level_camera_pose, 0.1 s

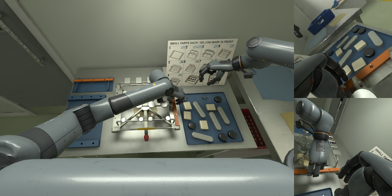R 298 523 403, -22 97 -14, -81 -10 58, 22, tips 17 27 124, 25 66 125, 6 66 124, -13 40 67. L 158 656 354, 0 100 2, -100 0 -2, 19, tips 17 -28 123, 25 -64 124, 6 -63 125, -14 -43 57. Base. Head 0 60. Camera 753, 0 87 50, 100 0 0
R574631351478597486419490558022t500500500i500500500m500500500r500500500 L539664339500600502400500498019t500500500i500500500m500500500r500500500 B500500500 E500500

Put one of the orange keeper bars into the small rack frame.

Rm500499500 L539662339500600502400500498031t500506500i501494500m500493500r500501505
